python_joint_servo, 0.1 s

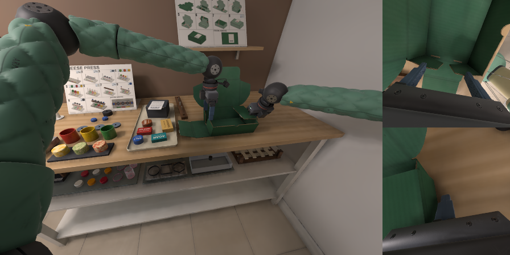R joints 104 50 -103 110 -101 62 -136, 830 -187 868, 44 19 -88, 35 -94 -2, 0. L joints 123 30 -116 106 115 -75 -4, 727 49 934, 0 0 -100, -94 -35 0, 93. Torso joints 461. Base. Camera 147 16 1238, 81 17 -57, 20 -98 0
right.servo_j([1.816, 0.866, -1.793, 1.914, -1.765, 1.087, -2.376])
right.gripper.move(0.000)
left.servo_j([2.143, 0.519, -2.030, 1.843, 2.007, -1.307, -0.064])
left.gripper.move(0.093)
torso.move(0.461)
base.move(0.000, 0.000, 0.000)

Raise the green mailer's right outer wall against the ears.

right.servo_j([1.819, 0.867, -1.799, 1.927, -1.815, 1.083, -2.357])
left.servo_j([2.137, 0.520, -2.032, 1.848, 1.998, -1.302, -0.062])
base.move(0.000, 0.000, -0.001)
